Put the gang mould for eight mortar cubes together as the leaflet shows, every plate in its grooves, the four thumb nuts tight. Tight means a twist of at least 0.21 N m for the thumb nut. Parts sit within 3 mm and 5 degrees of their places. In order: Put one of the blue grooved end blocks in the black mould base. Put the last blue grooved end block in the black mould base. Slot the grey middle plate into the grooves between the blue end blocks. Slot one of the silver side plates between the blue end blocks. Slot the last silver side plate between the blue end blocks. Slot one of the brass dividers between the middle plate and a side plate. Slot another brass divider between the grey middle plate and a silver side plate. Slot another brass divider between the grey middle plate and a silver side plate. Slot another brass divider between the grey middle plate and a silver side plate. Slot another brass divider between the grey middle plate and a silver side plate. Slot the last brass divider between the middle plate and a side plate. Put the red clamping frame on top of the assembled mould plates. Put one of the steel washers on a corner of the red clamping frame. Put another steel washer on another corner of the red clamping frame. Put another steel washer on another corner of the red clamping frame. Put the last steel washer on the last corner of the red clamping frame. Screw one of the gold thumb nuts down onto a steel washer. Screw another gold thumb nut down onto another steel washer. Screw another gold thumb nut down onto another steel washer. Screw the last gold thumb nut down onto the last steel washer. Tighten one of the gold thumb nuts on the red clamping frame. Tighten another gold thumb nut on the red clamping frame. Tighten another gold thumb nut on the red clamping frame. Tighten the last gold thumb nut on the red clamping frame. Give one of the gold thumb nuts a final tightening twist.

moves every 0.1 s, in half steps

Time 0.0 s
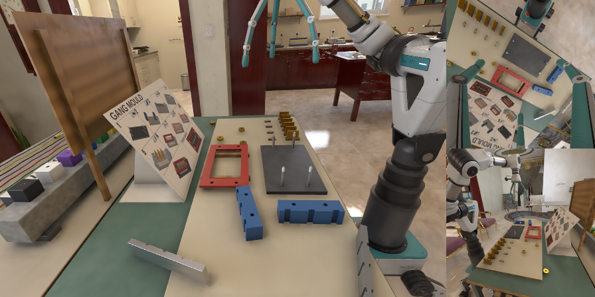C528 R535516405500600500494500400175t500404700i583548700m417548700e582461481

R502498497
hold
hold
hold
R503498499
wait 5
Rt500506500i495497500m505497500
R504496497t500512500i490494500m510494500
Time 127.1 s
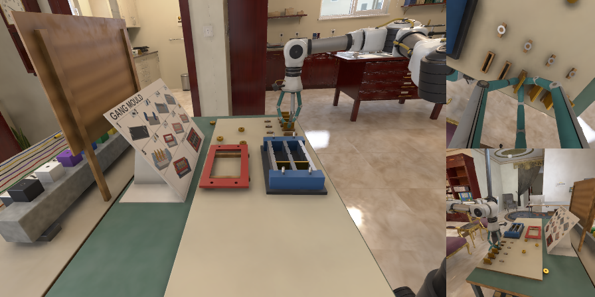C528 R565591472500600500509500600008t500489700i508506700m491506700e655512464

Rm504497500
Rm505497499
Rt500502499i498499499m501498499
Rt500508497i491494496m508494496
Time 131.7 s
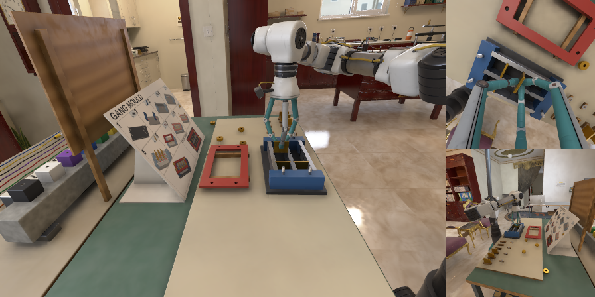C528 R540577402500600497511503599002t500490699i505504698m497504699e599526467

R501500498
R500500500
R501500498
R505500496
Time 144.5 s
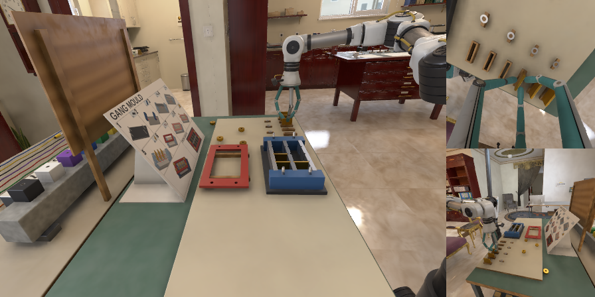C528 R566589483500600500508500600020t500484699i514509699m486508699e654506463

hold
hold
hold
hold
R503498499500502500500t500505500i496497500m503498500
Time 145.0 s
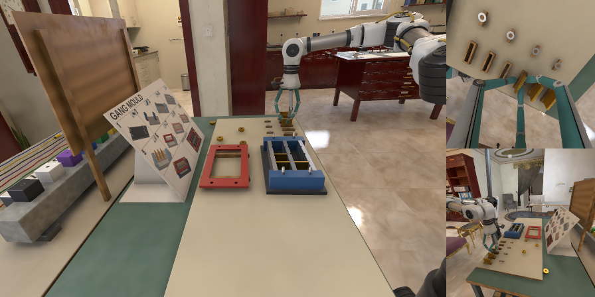C528 R566590483499600500508500600020t500484699i514508699m486508699e654506463

R502498501
Rt500505500i496497500m503498500
Rt500505500i496498500m504498500
Rt500501500i496497500
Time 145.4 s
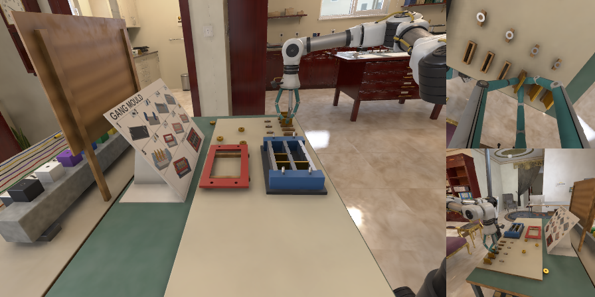C528 R566591483500600500509500600009t500490700i509506700m490506699e654506463

Ri501500500m504498500
Rm504497500
Rm504497500
Rm504496500
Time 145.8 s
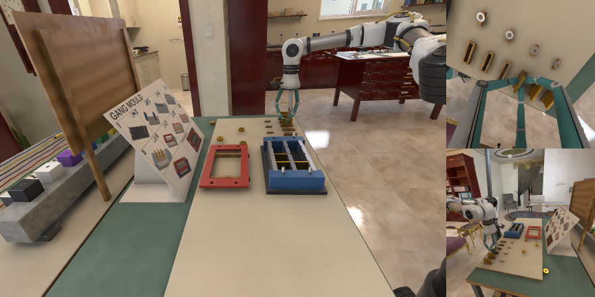C528 R566591483500600500509500600009t500488700i510506700m493505700e654506463

Rt500503499i498499499m502498499
Rt500509497i490494496m509494495
Rt500515494i483490492m516489491
R502498497t500518493i482489492m519487490
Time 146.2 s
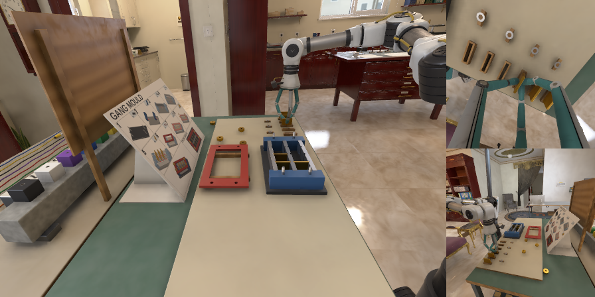C528 R566591483500600500509500600002t500490699i506504698m497504698e654506463

Rm517487491
Rt500516494i483489492
hold
hold
R503482499e496508503
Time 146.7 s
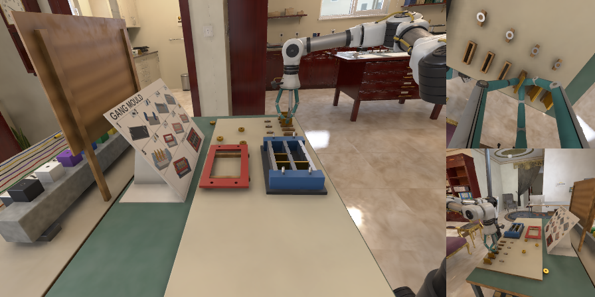C528 R566591483500600500509500600002t500491699i505504698m497504698e654506463

R501464498
R501438494
R500420484
R497408460m516486492
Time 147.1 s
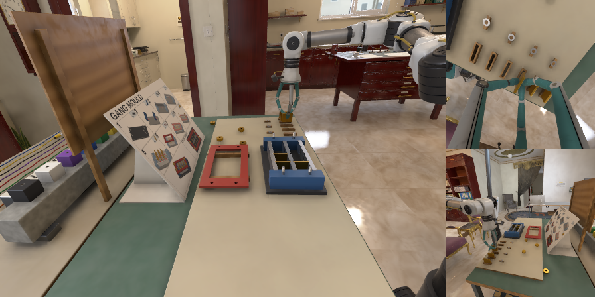C528 R566583482499600500509500600002t500490699i505504698m497504698e654506463

R493410434498502499500e493490501
R489428405e489496503
R486446387
R484468374
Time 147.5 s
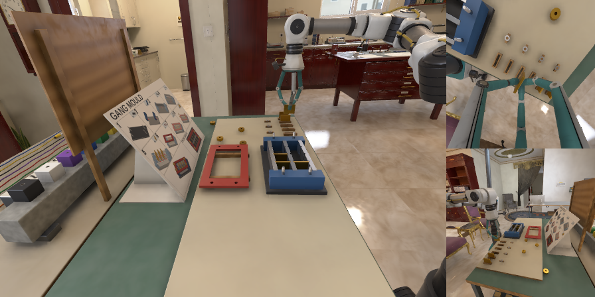C528 R564570469500600500510500599002t500490699i505504698m497504699e654504463

R483482367
R484492365
R484494365497502501500e454512513
R484496365e446518515
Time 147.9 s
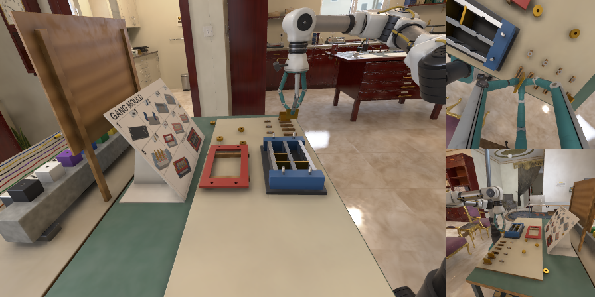C528 R561568447500600500510500599002t500490699i505504698m497504699e648504464

R483496367e435522518
R483498367e420528520
R484500365497502501500m515486491
R485504368
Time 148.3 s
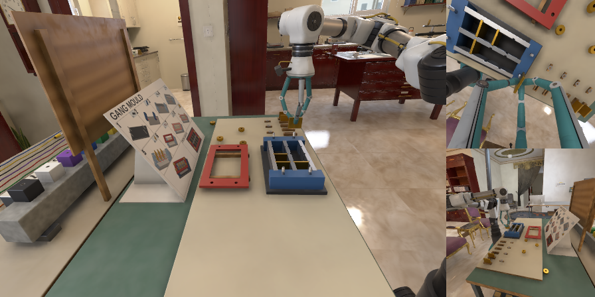C528 R557568425499600499511501599002t500490699i505504698m497504699e634508468

R484506374
R486512389
R490518407
R493524434496500500500
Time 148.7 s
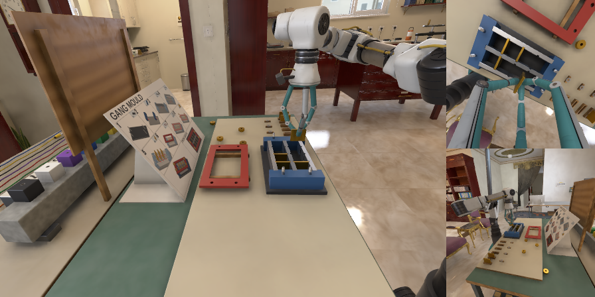C528 R554570407499600499512501599002t500490699i505504698m497504699e614518469

R497526457
R501518478
hold
R503500495500500500500t500517493m514485492
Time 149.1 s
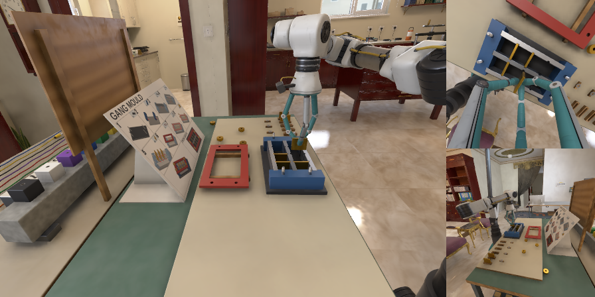C528 R553575400499600497512503599002t500490699i505504698m497504699e609520469

hold
hold
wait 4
R501498498
R499502497
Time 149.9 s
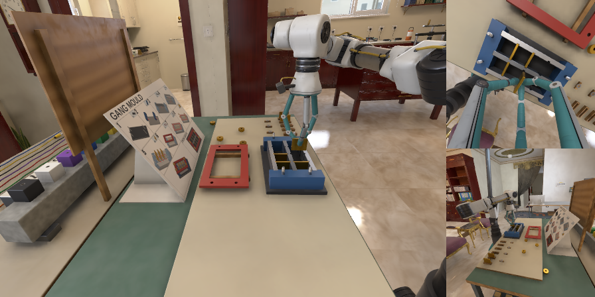C528 R553575400499600497512503599002t500490699i505504698m497504699e609520469

R499506497503498499500
R497508496
R499508497501496498500
R499508497501498498500
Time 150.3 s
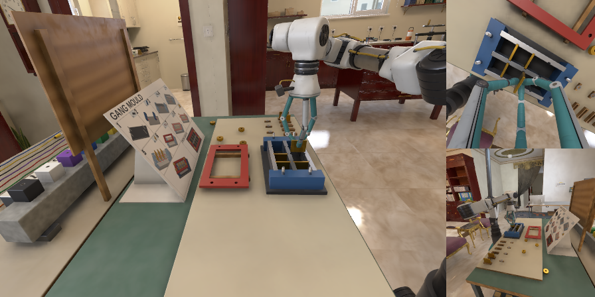C528 R553576400500600498511502599002t500490699i505504698m497504699e608521469

R502506497
hold
R501500498
hold
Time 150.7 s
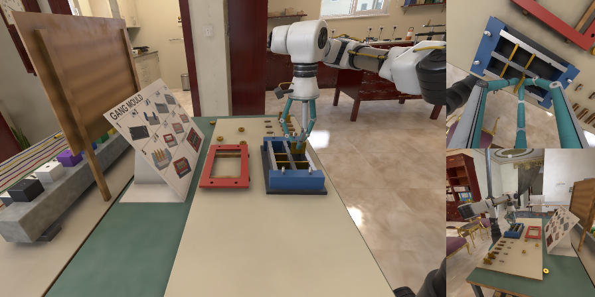C528 R553578400501600498510502599002t500490699i505504698m497504699e607522468

R503500499
R505500496
hold
R504498497
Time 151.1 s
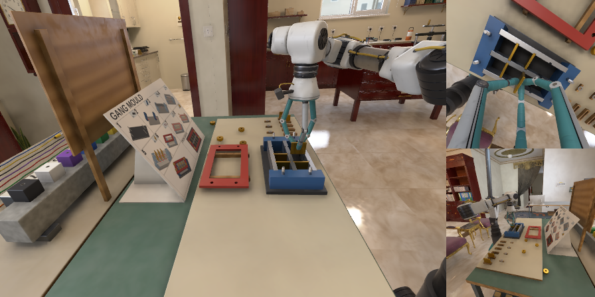C528 R553578400501600498510502599002t500490699i505504698m497504699e608521469

hold
R499500497
hold
R500502496
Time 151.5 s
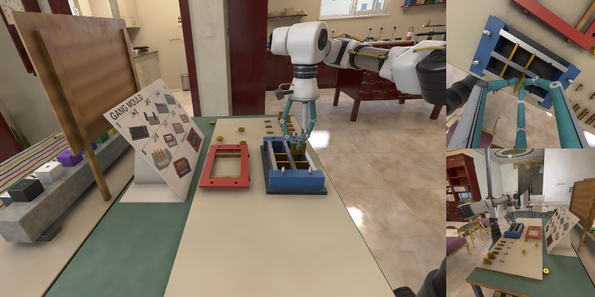C528 R553578400501600498510502599001t500490699i505504698m497504699e608522468

R502504497
R504508497m513484492
R503510499
R503510499
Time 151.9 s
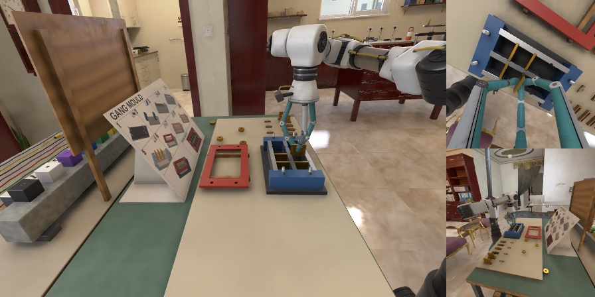C528 R553580400501600498510502599001t500490699i505504698m497503699e608521469

R501510498
R502512497
R502512497
R504512497
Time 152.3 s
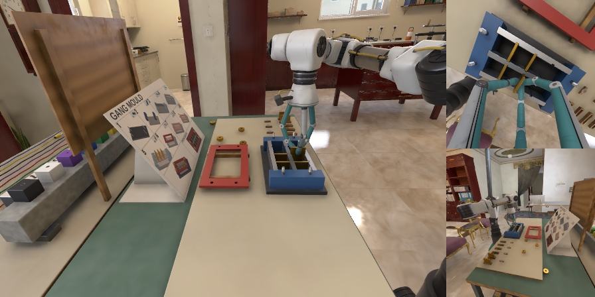C528 R553582400501600498510502599001t500490699i505504698m496503699e609521469

R501510498
R501510498
R501510498
R502512497
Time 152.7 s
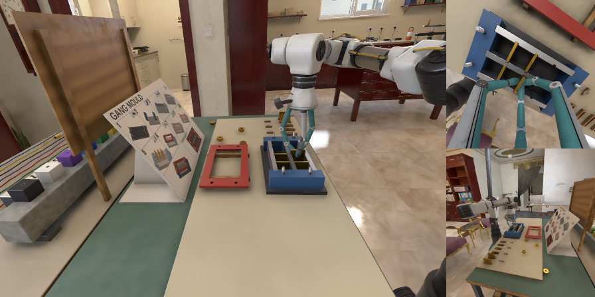C528 R553585400501600498510502599001t500490699i505504698m496503699e609521469

R502510497
R502506497
hold
hold
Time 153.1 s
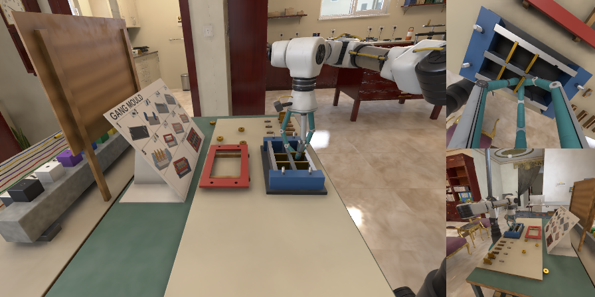C528 R553586400501600498510502599001t500490699i504504697m496503699e609521469

hold
hold
Rt500509497i492495497m507492497
Rt500499500i500500501m500500501
Ri501500500m499500500
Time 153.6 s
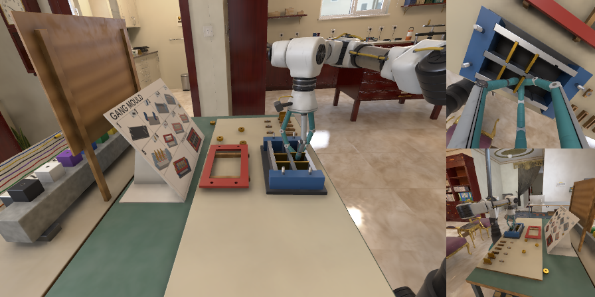C528 R553586400501600498510502599004t500488699i505504698m495504700e609521469

Rt500499500i502501500m499500500
R501498498m499500499
hold
hold
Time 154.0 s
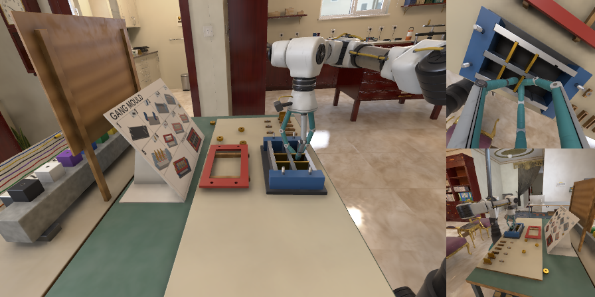C528 R553586400501600498510502599006t500487699i505505698m494505699e609521469

hold
R501476498t500496499i506503500m495502500
R503456502t500494499i509504501m491504500
R505442519t500495500i509503501
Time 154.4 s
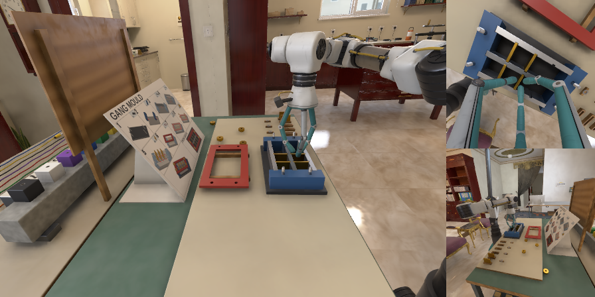C528 R553582401501600498510502599018t500482698i512508698m488507699e609521469

R510446544t500500501i505501502
R515456580i501500501e601442504
R518468607m500500501
R522480625
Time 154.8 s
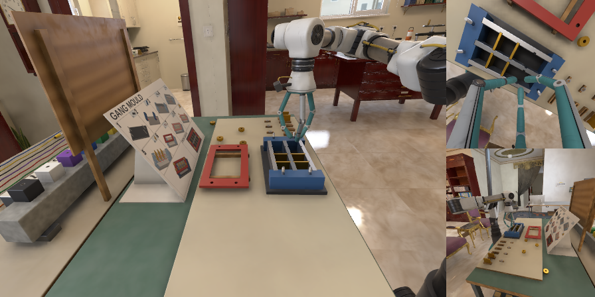C528 R555576414501600498510502599021t500483699i515508699m485509700e622513469

R524488633502500501500
R522494636
R522496636
R522498636502498501500e578480479
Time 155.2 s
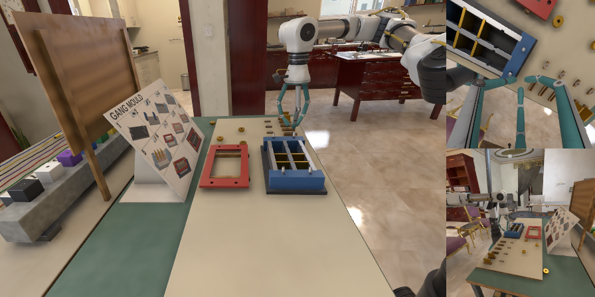C528 R559575437500600498510502599021t500483699i514508699m486509700e642503466

R524498637e563490482
R524498637e547496485
R524498637e536496488
R522498636e523498492
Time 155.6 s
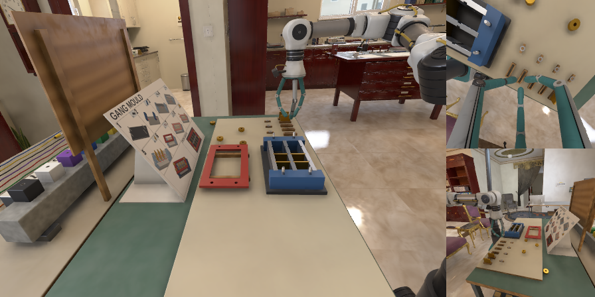C528 R563575461500600498509502600021t500483699i514508699m486509700e652502463

R522500636e514502496
R522506632e504506500
R523512627504500500500e498510503
R519520609
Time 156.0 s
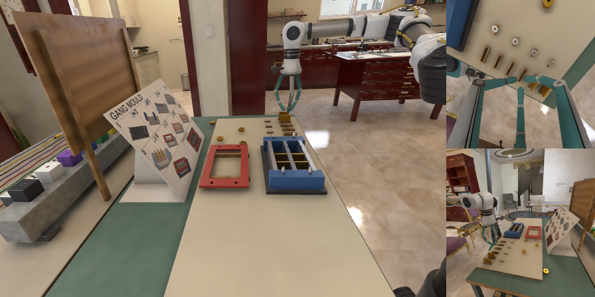C528 R566577484500600499509501600021t500483699i514508699m486509700e654502462

R516530589
R511534561
R507534536
R503524515
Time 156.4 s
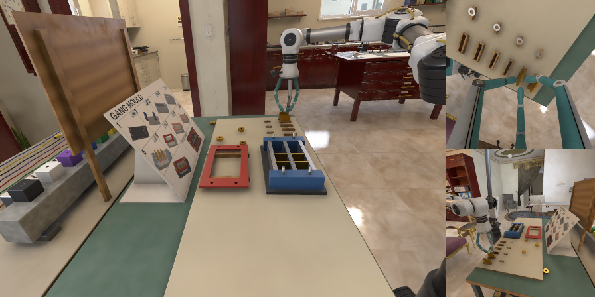C528 R568583494500600499509501600021t500483699i514508699m486509700e652504463

R503512504
hold
hold
hold
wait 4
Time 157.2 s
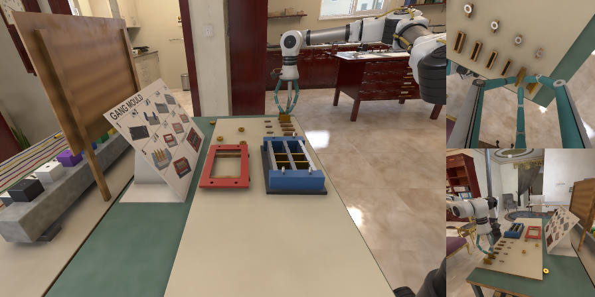C528 R568584495500600500509500600021t500483699i514508699m486509700e652504463

R500510496
R497522494
R497532494
R497532496
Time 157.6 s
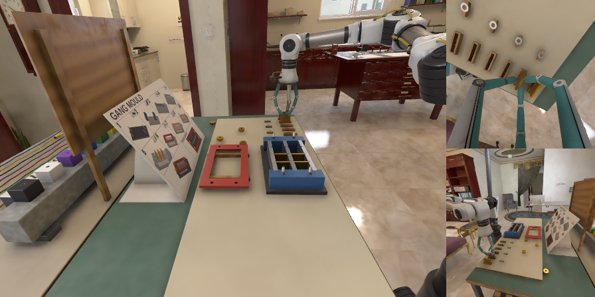C528 R567587494500600500509500600021t500483699i514508699m486509700e652504463

R501522498
hold
hold
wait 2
R501498498t500505500i496498500m505497500
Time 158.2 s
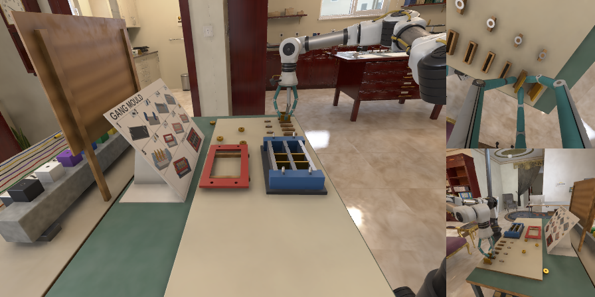C528 R567590494500600500509500600021t500483699i514508699m486509700e651505464

R503500499501500503500
Rt500505500i496498500m505497500
Rt500505500i496498500m505497499
R502498497t500501500i496498500m505497499
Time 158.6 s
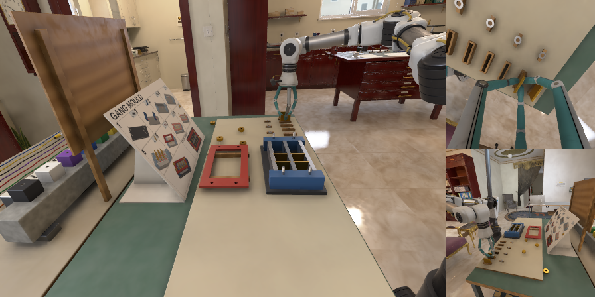C528 R567591494499600500509500600010t500489700i510506699m491506700e652505463

Ri500499500m505496500
Ri501500500m504496500
Rt500502499i499499499m501498499
Rt500509497i491494496m508494495
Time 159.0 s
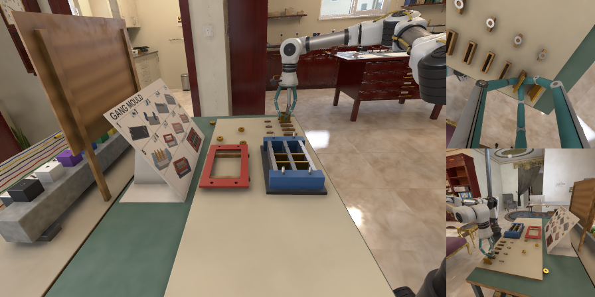C528 R567591494499600500509500600006t500488700i508505699m495504700e652505463

Rt500515495i483490493m515490492
R501488498t500518493i481488491m519487490
R501474498i483489492
R502450497
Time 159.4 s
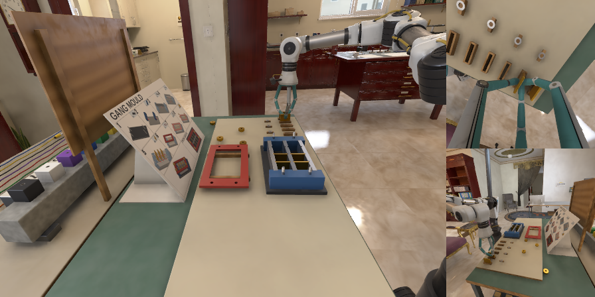C528 R567589494499600500509500600002t500491699i505504698m497504699e652505463

R500424491i482489492e498496499
R496406475m517487491
R487400449498500499500
R478410421
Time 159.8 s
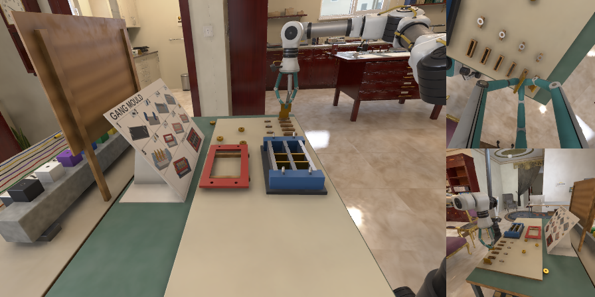C528 R566574489499600500509500600002t500491699i504504698m496504699e653503462

R471430397
R466452380497500501500e478498506
R464472372e472506509
R461484368e465510513
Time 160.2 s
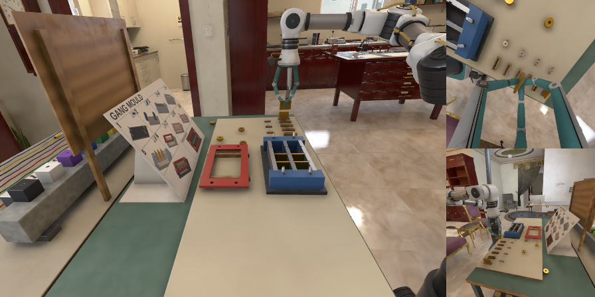C528 R559567470499600499509501600002t500491699i504504698m496504699e650501463

R462492367497502501500e455512514
R462496367
R462498367496502500500
R462498367
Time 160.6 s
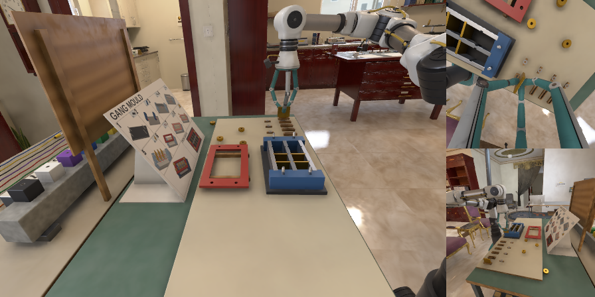C528 R552566448499600498510502599002t500491699i504504698m496504699e642503465

R463498365
R464502368
R465508370497500501500
R467516383
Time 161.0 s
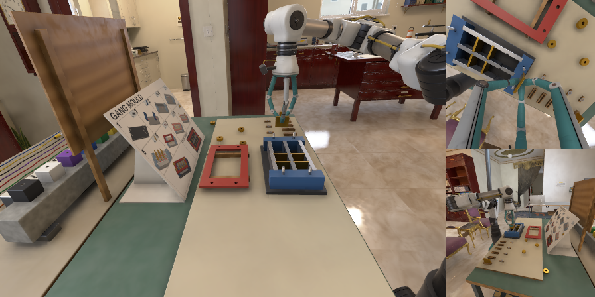C528 R545567426499600497510503599002t500491699i504504698m496504699e626509468

R472524399
R480530425497500501500
R489534450
R495528472
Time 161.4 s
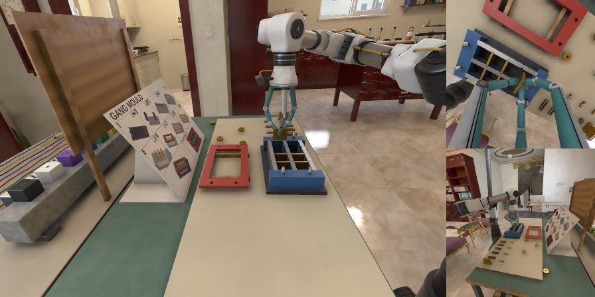C528 R542572415499600496510504599002t500491699i504504698m496504699e613517469

hold
hold
hold
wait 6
R501500498
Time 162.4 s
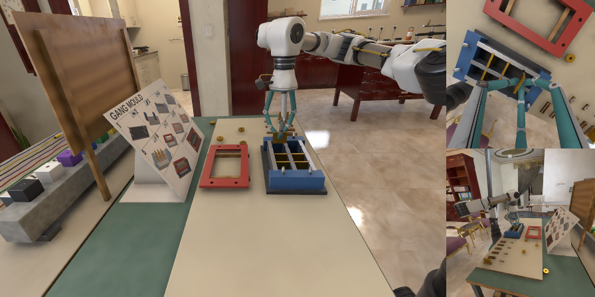C528 R541575413499600496510504599002t500491699i504504698m496504699e612518469

R499502497
R500506496
R498508495502500501500
R500508496
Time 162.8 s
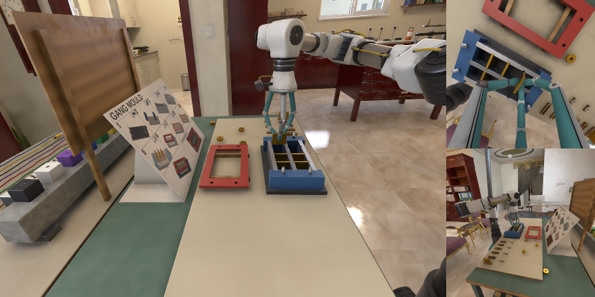C528 R541576413499600496510504599002t500491699i504504698m496504699e612518469

R499508497
R501506498
hold
hold
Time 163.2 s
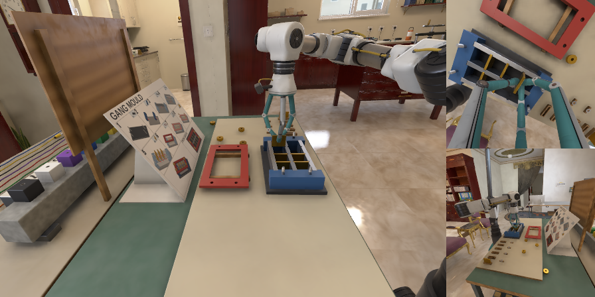C528 R541578413498600497510503599002t500491699i504504698m496504699e611518469

R501500498
hold
R503500495
R505498496
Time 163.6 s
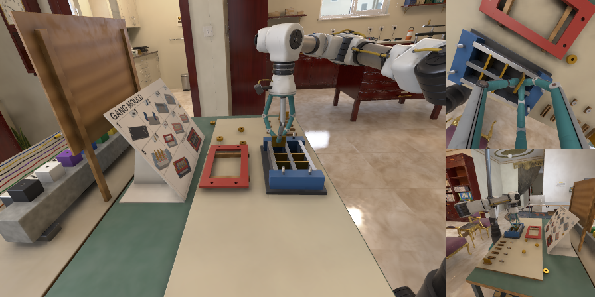C528 R541578413498600497510503599002t500491699i504504698m496504699e611518469

R506498497
R503498499
R499500497
R497500496
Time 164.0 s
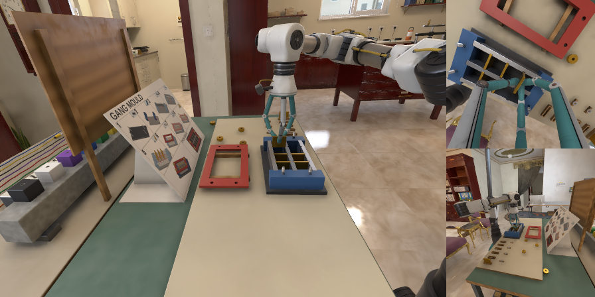C528 R541578413498600497510503599002t500491699i504504698m496504699e612518469

R499502497
R503504499
R504508497
R504510497
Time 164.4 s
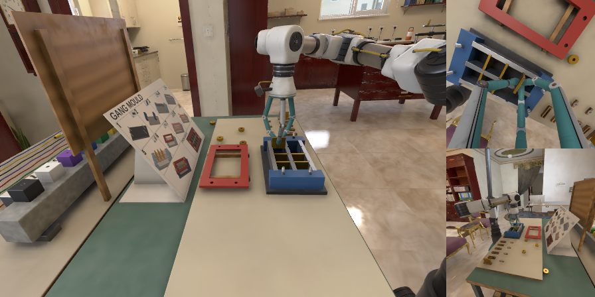C528 R541579413498600497510503599002t500491699i504504698m496504699e612518469

R502510497
R501510498
R501510498
R501510498
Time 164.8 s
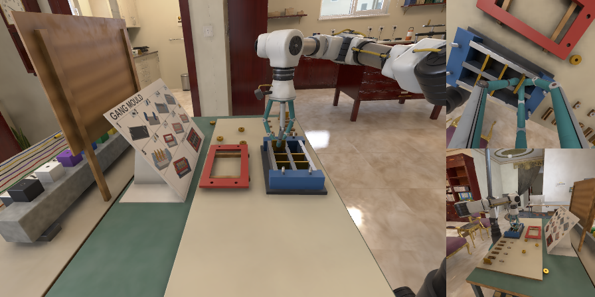C528 R541582413498600497510503599002t500491699i504504698m496504699e612518469

R503510499
R504512497
R504512497
R502512497
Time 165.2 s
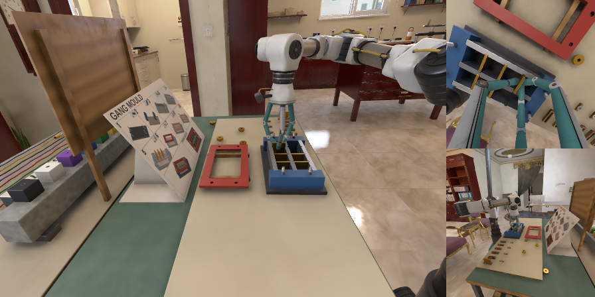C528 R541584413498600497510503599002t500491699i504504698m496504699e613517469

R501510498
R501508498
R502504497
R502502497
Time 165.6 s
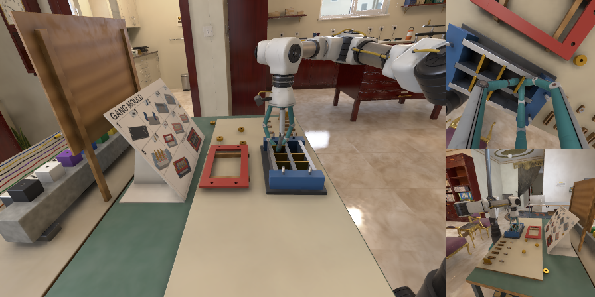C528 R541586413498600497510503599002t500491699i504504698m496504699e613517469

hold
hold
Rm518488491
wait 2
Rt500508497i491494496m509494496
R501496498t500499500i499500500m500500501
